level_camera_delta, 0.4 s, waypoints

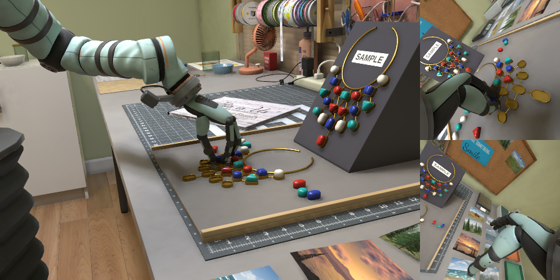R 23 -39 450, 0 100 0, 100 0 -10, 81, tips 13 -10 103, 18 89 104, 3 90 105. L -3 259 722, 1 100 0, -99 1 14, 8, tips 13 -29 105, 18 -49 106, 4 -50 105. Camera 286, -2 30 95, 100 7 0

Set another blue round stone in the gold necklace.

R500500500500500500500 L500500500500500500502t500502500i500499500m500498500
